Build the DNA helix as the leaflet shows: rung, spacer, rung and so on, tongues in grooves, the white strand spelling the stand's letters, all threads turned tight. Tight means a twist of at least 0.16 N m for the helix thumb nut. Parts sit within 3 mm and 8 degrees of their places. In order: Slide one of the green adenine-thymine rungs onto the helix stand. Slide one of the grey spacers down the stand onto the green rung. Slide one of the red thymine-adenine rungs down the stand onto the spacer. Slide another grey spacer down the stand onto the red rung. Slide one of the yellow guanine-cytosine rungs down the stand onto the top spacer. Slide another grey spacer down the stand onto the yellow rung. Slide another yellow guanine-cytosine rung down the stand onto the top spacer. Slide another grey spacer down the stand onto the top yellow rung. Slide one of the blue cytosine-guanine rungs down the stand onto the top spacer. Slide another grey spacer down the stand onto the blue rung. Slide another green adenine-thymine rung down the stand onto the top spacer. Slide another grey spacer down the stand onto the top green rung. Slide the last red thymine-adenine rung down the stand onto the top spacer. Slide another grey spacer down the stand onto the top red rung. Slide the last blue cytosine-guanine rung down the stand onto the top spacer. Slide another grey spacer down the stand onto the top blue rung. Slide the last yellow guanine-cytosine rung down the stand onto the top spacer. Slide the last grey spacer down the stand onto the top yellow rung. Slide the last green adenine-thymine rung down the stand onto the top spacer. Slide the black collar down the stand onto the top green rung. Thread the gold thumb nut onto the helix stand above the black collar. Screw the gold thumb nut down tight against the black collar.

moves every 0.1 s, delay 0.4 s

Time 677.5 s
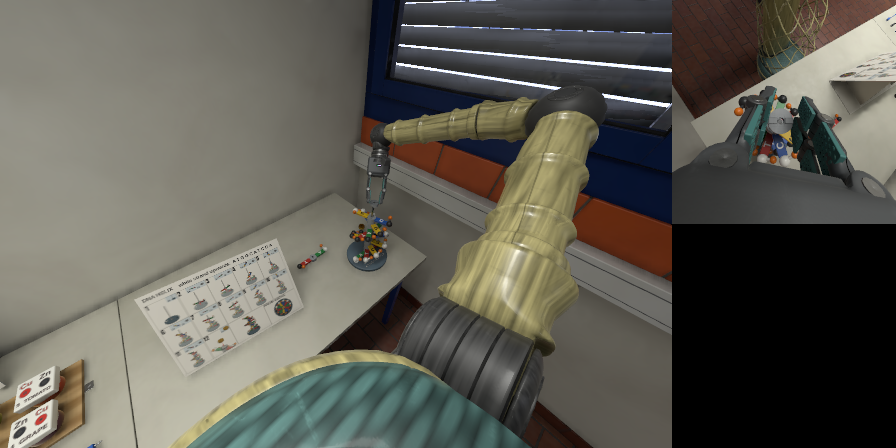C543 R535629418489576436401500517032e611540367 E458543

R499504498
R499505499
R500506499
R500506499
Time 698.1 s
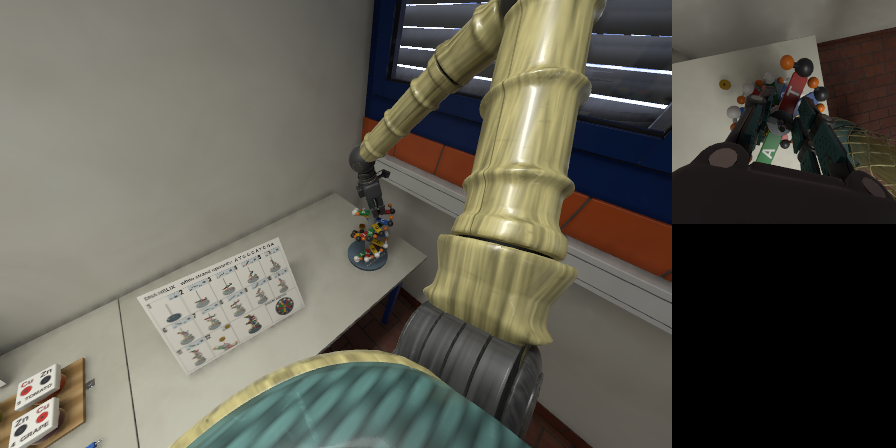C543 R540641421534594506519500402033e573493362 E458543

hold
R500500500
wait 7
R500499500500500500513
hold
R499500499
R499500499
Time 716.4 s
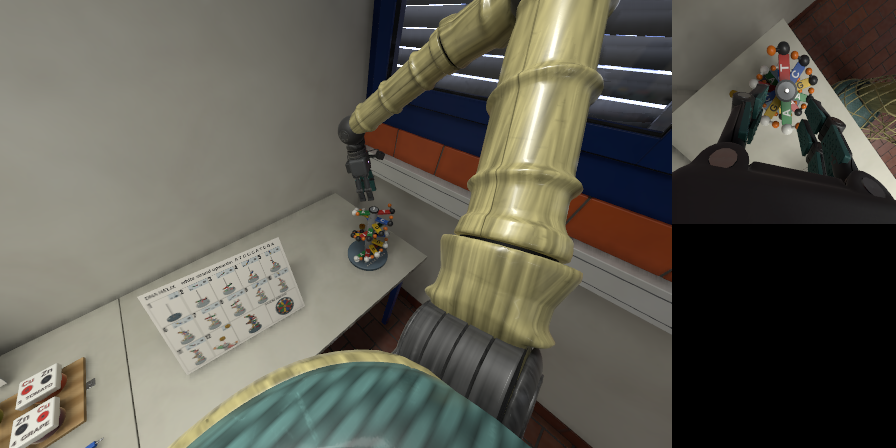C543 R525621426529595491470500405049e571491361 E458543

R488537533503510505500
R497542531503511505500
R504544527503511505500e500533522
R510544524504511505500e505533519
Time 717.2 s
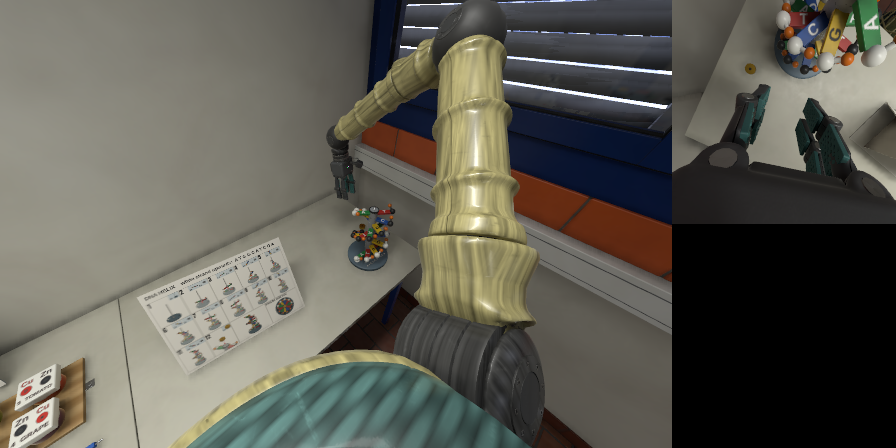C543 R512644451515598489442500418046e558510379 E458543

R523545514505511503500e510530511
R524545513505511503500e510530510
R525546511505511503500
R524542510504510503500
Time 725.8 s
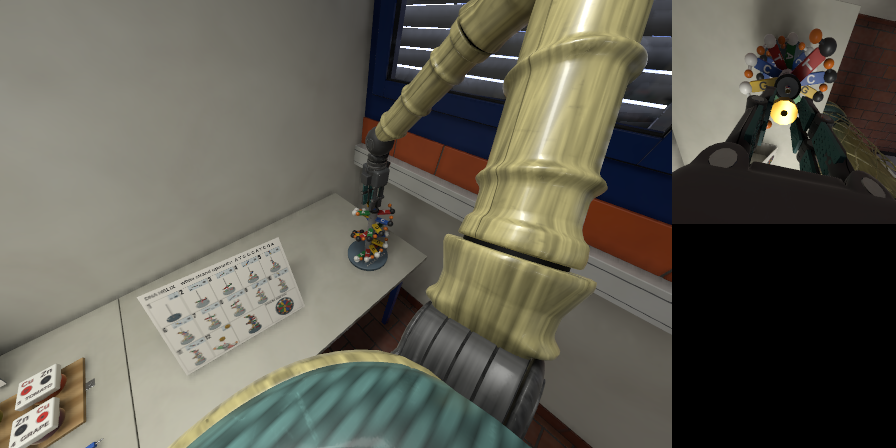C543 R533630417500600500554500416031e571480349 E458543

hold
hold
R503500501
R507501504
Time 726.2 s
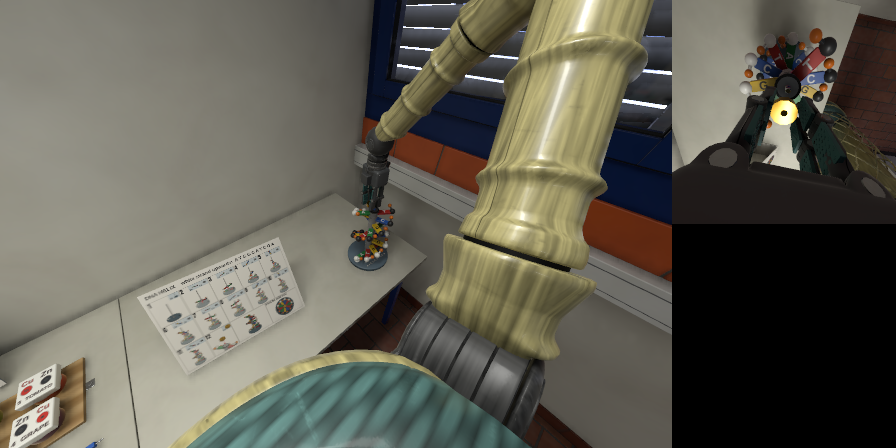C543 R533630417500600500554500416031e572480349 E458543

R509501505
R508501505
R505500503
R503499501
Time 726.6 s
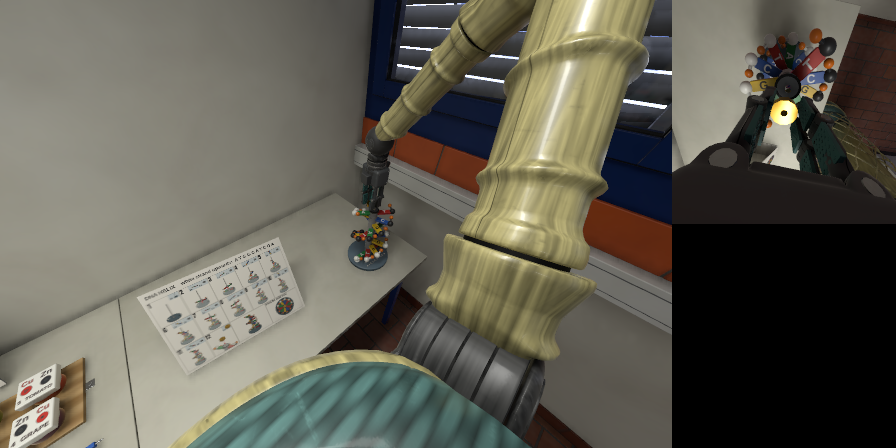C543 R534630418500600500554500416031e573481349 E458543

R501499500
hold
hold
hold
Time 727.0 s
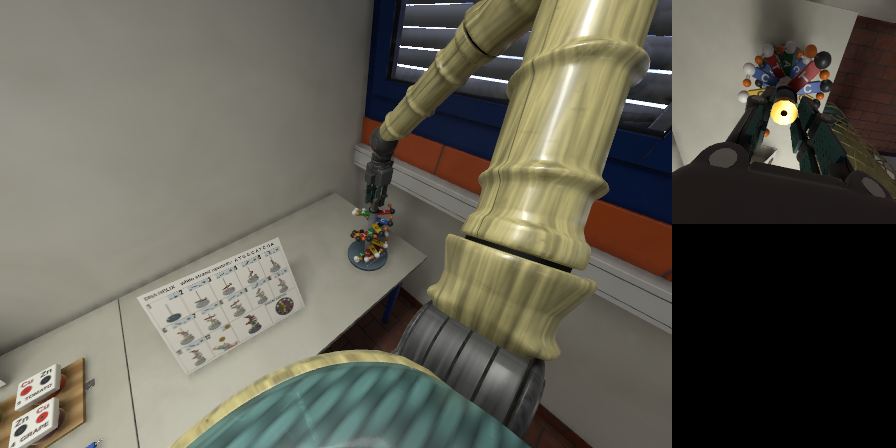C543 R537630420500600500554500416031e574482349 E458543

hold
R500499500
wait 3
R499501499
R499503499
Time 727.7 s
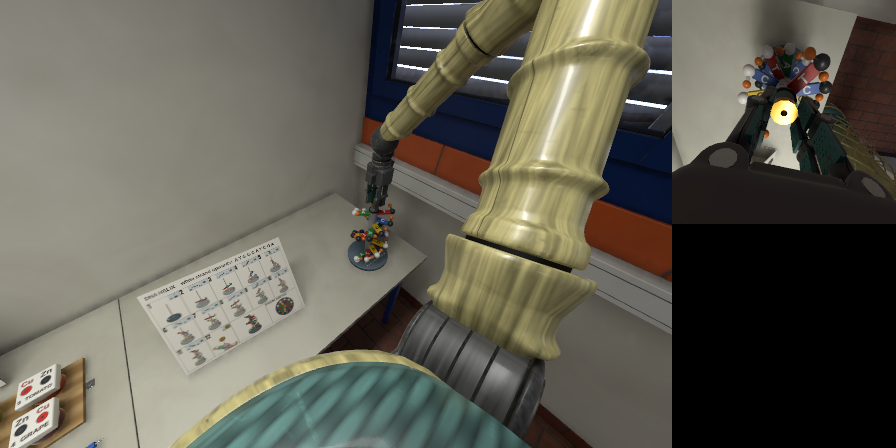C543 R537630420500600500554500416031e574482349 E458543

R500505499
R500505500
R499499499
R499496499
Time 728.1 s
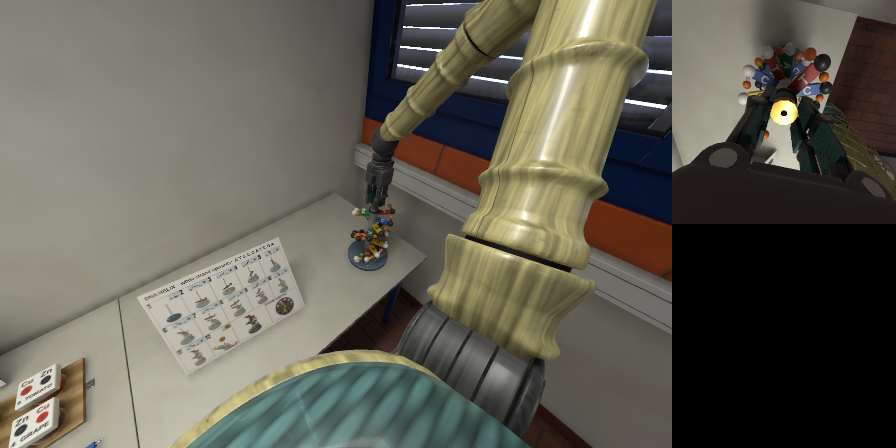C543 R537631420500600500554500416031e574482350 E458543

hold
hold
hold
hold
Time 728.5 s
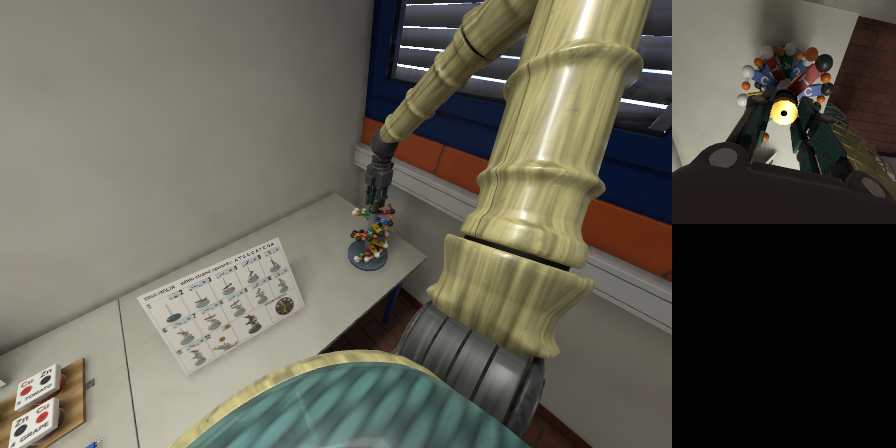C543 R537632420500600500554500416031e574483350 E458543

R500497500
R499494499
R496493496
R492495494
R489497493
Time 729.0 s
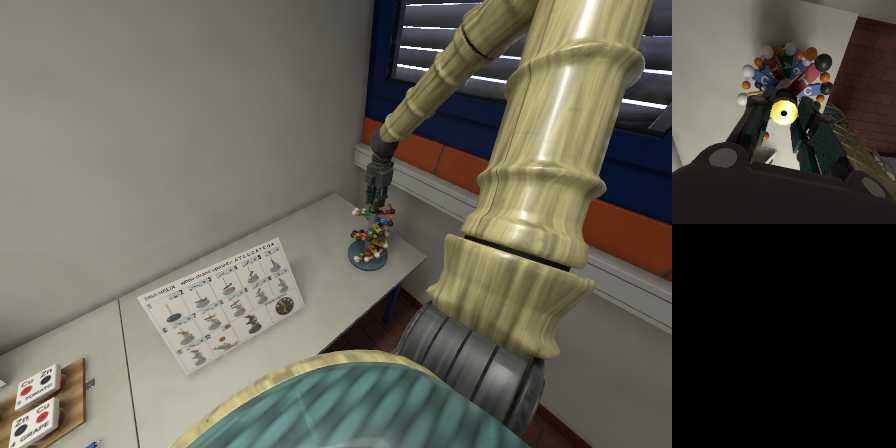C543 R537632420500600500554500416031e574482350 E458543

R490498493
R494498496
hold
hold
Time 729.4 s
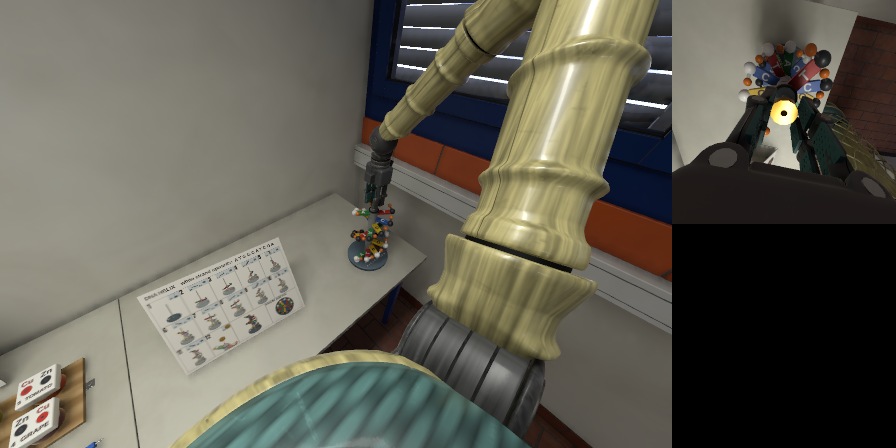C543 R535629419500600500554500416031e572481349 E458543

hold
hold
hold
R503500501
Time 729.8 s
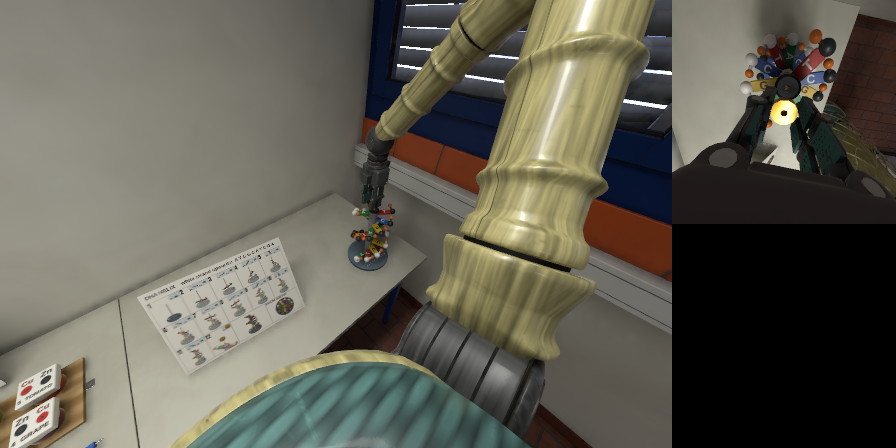C543 R533629418500600500554500416031e572480348 E458543

R507501504
R508502505
R507502505
R505501503
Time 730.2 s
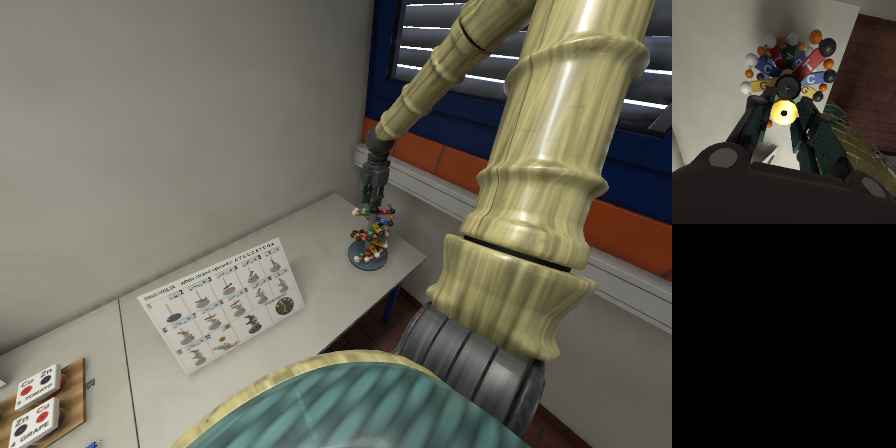C543 R534629418500600500554500416031e572480349 E458543

R503500501
hold
hold
R500500500
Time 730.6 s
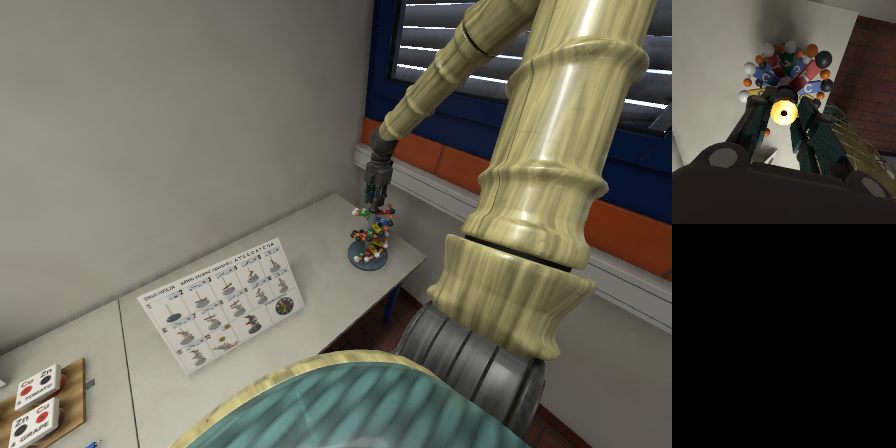C543 R537630420500600500554500416031e574482349 E458543

hold
hold
hold
R499500499
R499502499
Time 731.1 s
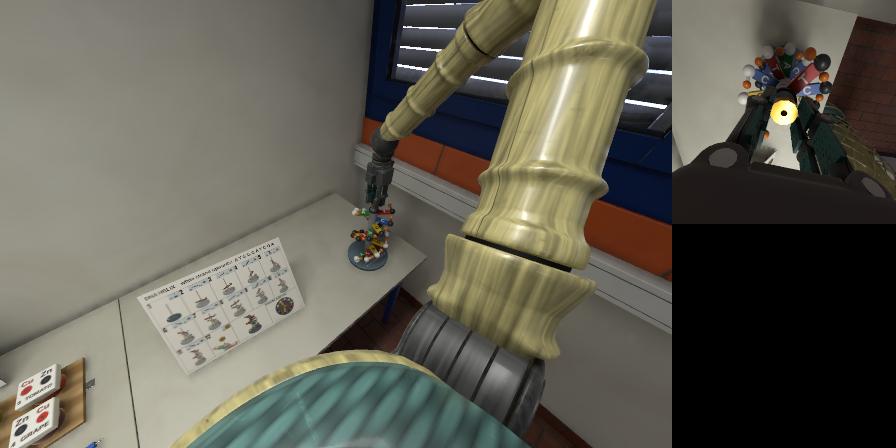C543 R537631420500600500554500416031e574482350 E458543

R500504499
R500505500
R500506499
R499505499
R499505499
